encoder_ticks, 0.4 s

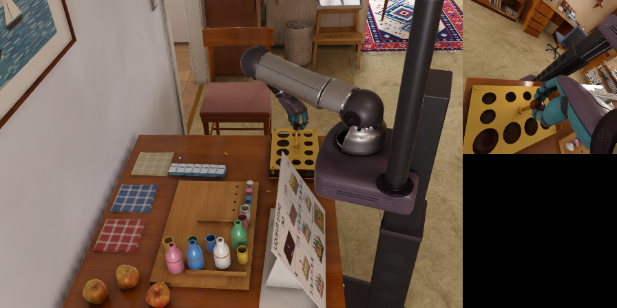R joints 16 82 -53 71 35 81 132, 344 -371 163, 0 0 -100, -95 31 0, 22, tips 15 28 124, 25 64 125, 6 66 125, -10 42 56, -22 41 51. Torso joints 838. Base. Camera -72 1106 1200, 34 -72 -61, -92 -38 -7
2236,2981,1448,2852,2451,2968,3548,22,15,28,124,25,64,125,6,66,125,-10,42,56,-22,41,51,838,0,0,2048

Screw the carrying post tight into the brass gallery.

2231,2980,1448,2856,2443,2958,3531,9,15,27,124,25,66,126,6,66,125,-11,43,56,-21,41,51,839,0,0,2048
